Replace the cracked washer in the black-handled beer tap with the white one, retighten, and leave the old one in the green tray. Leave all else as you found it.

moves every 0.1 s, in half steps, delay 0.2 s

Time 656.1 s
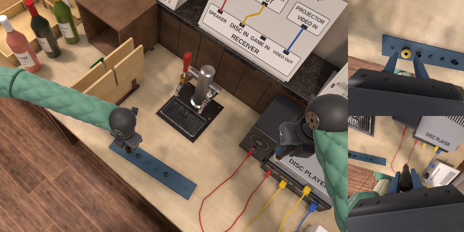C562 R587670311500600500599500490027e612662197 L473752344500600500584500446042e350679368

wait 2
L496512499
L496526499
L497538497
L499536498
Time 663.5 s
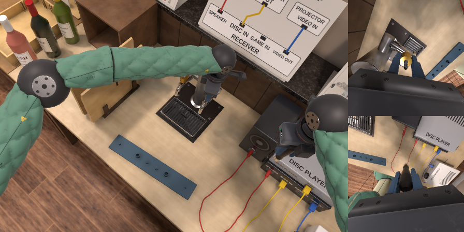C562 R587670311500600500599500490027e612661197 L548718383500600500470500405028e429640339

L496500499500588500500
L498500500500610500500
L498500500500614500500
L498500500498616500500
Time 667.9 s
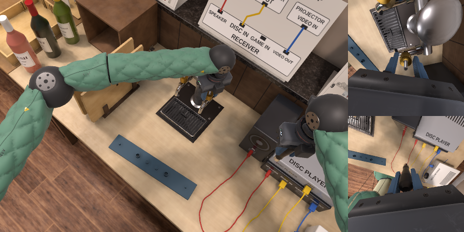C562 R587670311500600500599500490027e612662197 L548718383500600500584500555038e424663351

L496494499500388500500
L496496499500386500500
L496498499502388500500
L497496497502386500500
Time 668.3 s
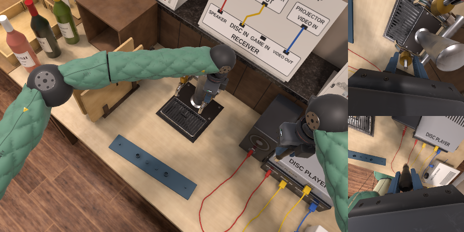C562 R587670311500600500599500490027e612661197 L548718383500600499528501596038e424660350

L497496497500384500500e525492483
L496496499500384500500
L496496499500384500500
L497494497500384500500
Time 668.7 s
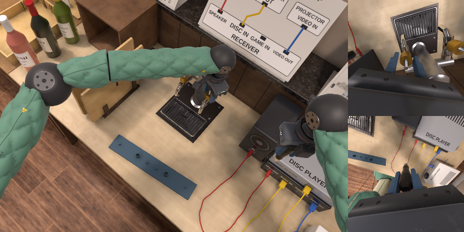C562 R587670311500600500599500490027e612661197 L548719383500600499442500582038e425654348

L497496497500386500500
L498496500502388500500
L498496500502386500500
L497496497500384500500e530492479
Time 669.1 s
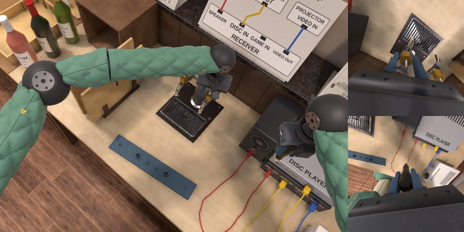C562 R587670311500600500599500490027e612661197 L548718383500600499401500515038e426650345

L497496497500386498500
L496496499500386500500
L496496499500386500500
L496496499500392500500
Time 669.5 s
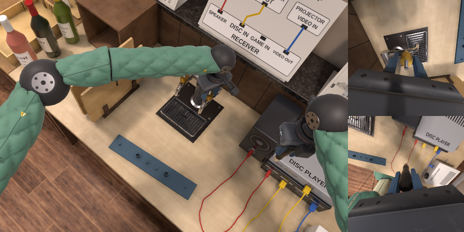C562 R587670311500600500599500490027e612661197 L548718383500600500421500439038e427644342

L497496497500432500500
L497496497500472500500
L496496499
hold
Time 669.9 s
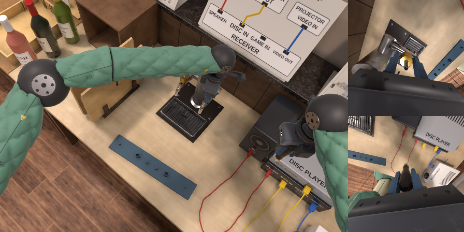C562 R587670311500600500599500490027e612661197 L548718383500600500469500405038e428641340

L496496499500500500462
hold
hold
hold
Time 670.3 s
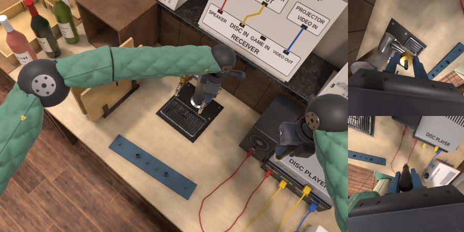C562 R587670311500600500599500490027e612661197 L548718383500600500471500404037e429641339

L498496500500508500500
L498498500500546500500
L498498500500586498500
L498498500500610498500
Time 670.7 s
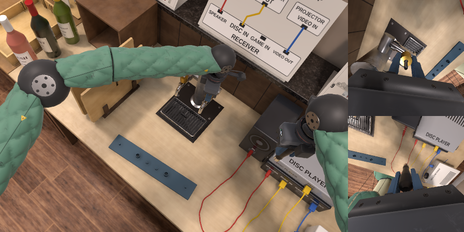C562 R587670311500600500599500490027e612661197 L548718383500600500467500406027e429641340

L498498500500614500500e514544510
L498498500500616498500
L498498500500616498500
L498498500500614500500
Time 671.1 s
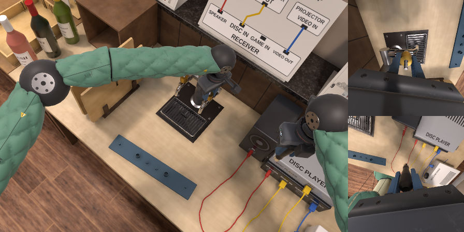C562 R587670311500600500599500490027e612661197 L548718383500600500407500464027e427647343

L498498500500616498500
L498498500500616498500
L498498500500616500500
L498498500500616500500
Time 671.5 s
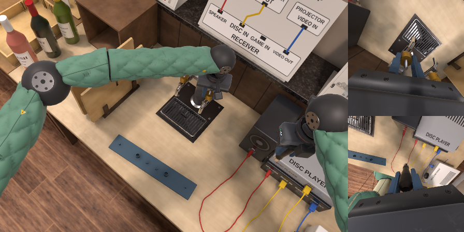C562 R587670311500600500599500490027e612661197 L548718383500600500409500541027e425652347

L498498500498614500500e522536501
L498498500498616500500
L498498500500614500500
L498498500500616500500
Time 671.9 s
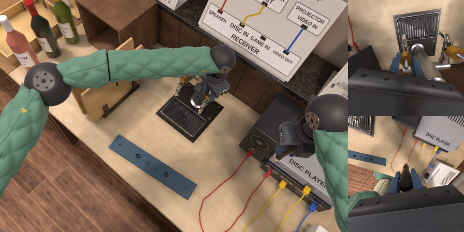C562 R587670311500600500599500490027e612661197 L548718383500600500466500594027e424656348

L498498500500614500500
L498498500498614500500
L498498500498614500500
L498498500500616500500
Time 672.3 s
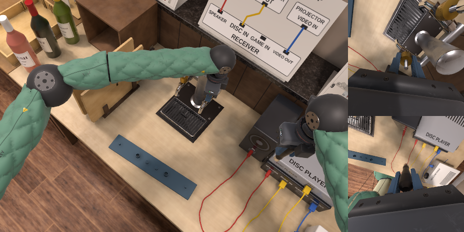C562 R587670311500600500599500490027e612661197 L548718383500600500545500589027e424661350

L498498500498616500500
L498498500498616500500e522526495
L498498500500614500500
L498498500500614500500
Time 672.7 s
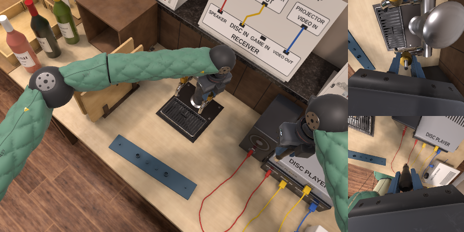C562 R587670311500600500599500490027e612662197 L548718383500600500592500538027e424664351

L498498500500616500500
L498498500500618500500
L498498500500610500500
L498496500500570500500
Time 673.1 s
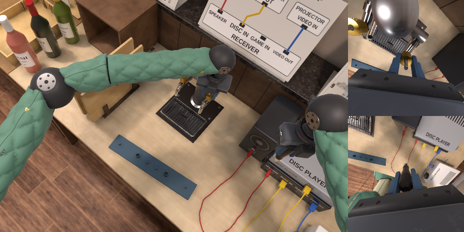C562 R587670311500600500599500490027e612661197 L548718383500600500592500460027e423666352

L498496500500530500500
hold
hold
L498496500500500500511
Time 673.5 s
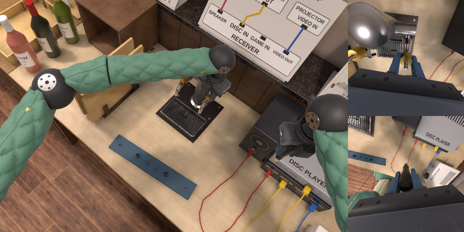C562 R587670311500600500599500490027e612661197 L548718383500600500568500427027e423668353

hold
hold
hold
L497496497500494500500
L495496497500456500500
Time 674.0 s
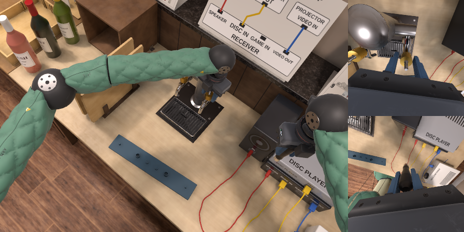C562 R587670311500600500599500490027e612661197 L548719383500600500568500427038e423668353

L495496497500414500500
L497496497500392500500
L498498500500388500500e526496486
L498498500500384500500
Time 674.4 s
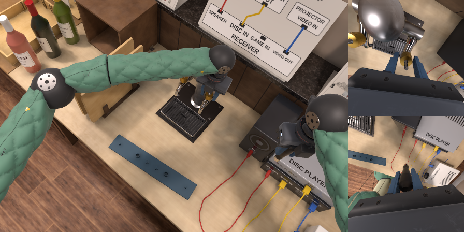C562 R587670311500600500599500490027e612661197 L547718383500600500594500467038e423667352

L499496498500384500500
L497494497500386500500
L497496497500384500500
L496496499500386500500
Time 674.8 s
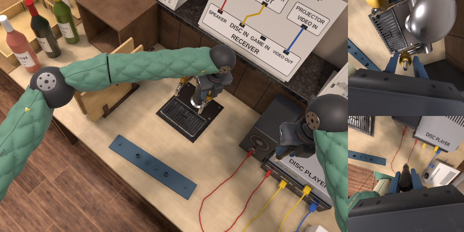C562 R587670311500600500599500490027e612662197 L548718383500600499589501546038e424664351

L497496497500386500500
L496496499502384500500e522492485
L497496497502384500500
L497496497500388498500
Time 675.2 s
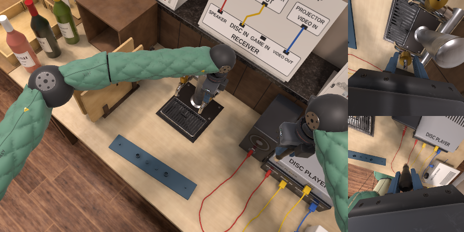C562 R587670311500600500599500490027e612661197 L548718383500600499538501593038e424662351

L497496497500386498500
L496496501500386500500
L498496500500384500500
L498496500500386500500e529492480
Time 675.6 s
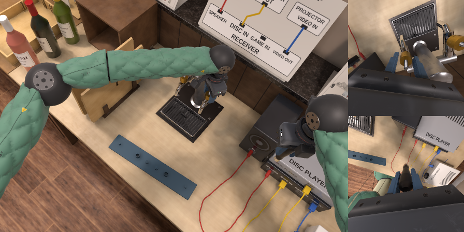C562 R587670311500600500599500490027e612661197 L547718383500600500459500591038e424657349

L497496497500386500500
L497496497502388500500
L497496497502388500500
L497496497500384500500
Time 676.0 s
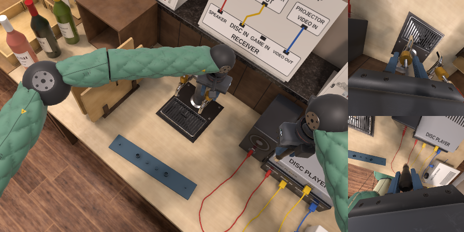C562 R587670311500600500599500490027e612662197 L548719383500600500403500525038e425651346

L496498499500386500500
L498496500500386500500
L496496499500386500500e532492477
L497496497500388500500
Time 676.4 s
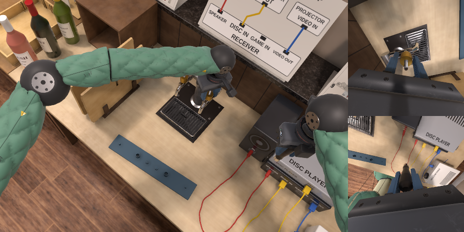C562 R587670311500600500599500490027e612661197 L548719383500600500416500446038e427647343

L497494497500394500500
L497496497500432500500
L496496499500472500500
hold
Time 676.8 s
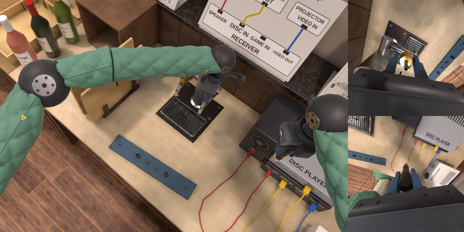C562 R587670311500600500599500490027e612661197 L548718383500600500468500405038e429641340

hold
L497498497500500498462
L497496497
hold
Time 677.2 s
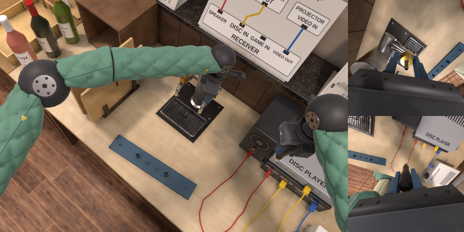C562 R587670311500600500599500490027e612661197 L548719383500600500470500404038e429641340

hold
hold
hold
L498496500500508500500
L498496500500544500500
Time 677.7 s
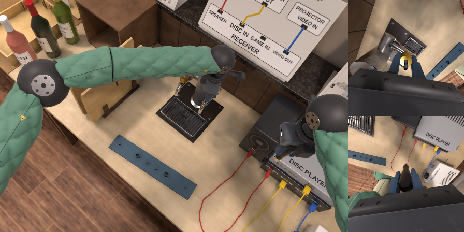C562 R587670311500600500599500490027e612661197 L548718383500600500471500404027e428641340

L498496500500586500500
L498496500500608500500
L498496500500614500500
L498496500500614500500
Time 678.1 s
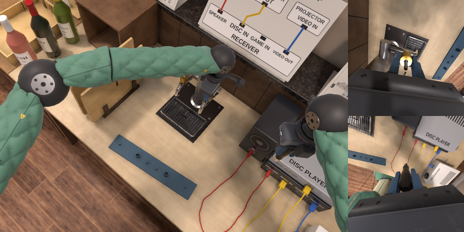C562 R587670311500600500599500490027e612661197 L548718383500600500429500430027e427645342

L498496500500614500500
L498496500500616500500
L498496500500618500500e517542506
L498496500500614500500
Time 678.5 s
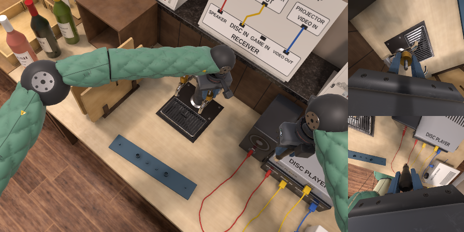C562 R587670311500600500599500490027e612661197 L548719383500600500400500492027e426649345

L498496500500614500500
L498496500500618500500
L498496500500614500500
L498496500500616500500
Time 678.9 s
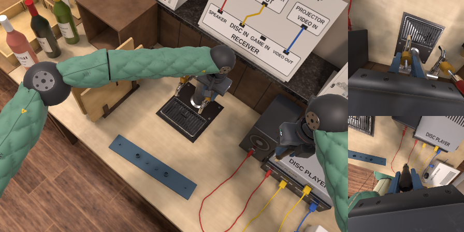C562 R587670311500600500599500490027e612661197 L548719383500600500432500573027e425655348

L498496500500614500500e521534499
L498496500500616500500
L498496500500614500500
L498496500500614500500
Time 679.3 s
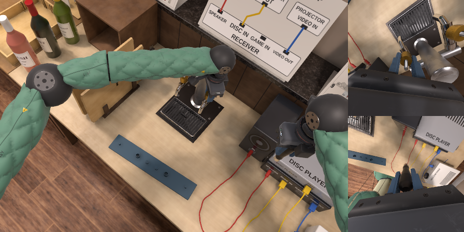C562 R587670311500600500599500490027e612662197 L548719383500600500507500600027e424659350

L496496499500616500500
L496496499500616500500
L498496500500616500500
L498496500500614500500e522528495
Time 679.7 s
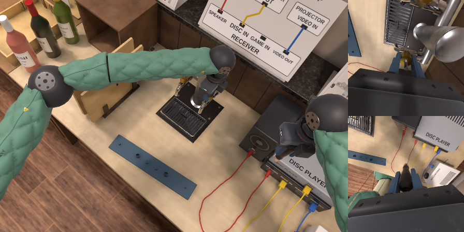C562 R587670311500600500599500490027e612662197 L548719383500600500570500572027e424662351

L498496500500614500500
L498496500500614500500
L498496500500616500500
L498496500500614500500
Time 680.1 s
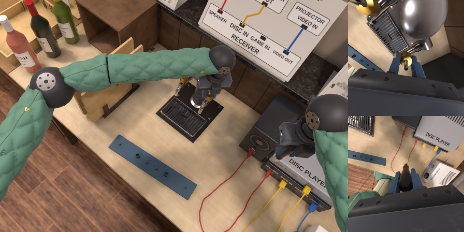C562 R587670311500600500599500490027e612661197 L548719383500600500599500489027e423666352

L498496500500608500500
L498496500500570500500
L498496500500528500500
hold
